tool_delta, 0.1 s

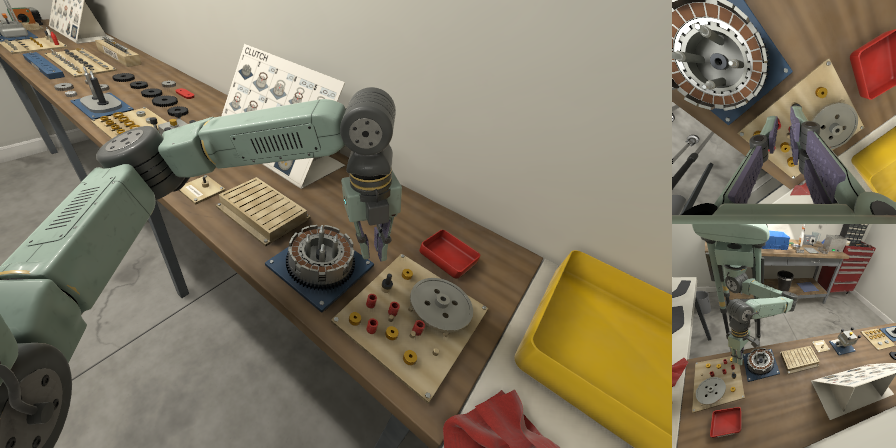R 102 424 421, 18 98 2, 97 -18 18, 16. Base. Camera 547, 5 66 75, 100 -8 0

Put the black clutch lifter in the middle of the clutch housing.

R483528529517501498500 B500500500
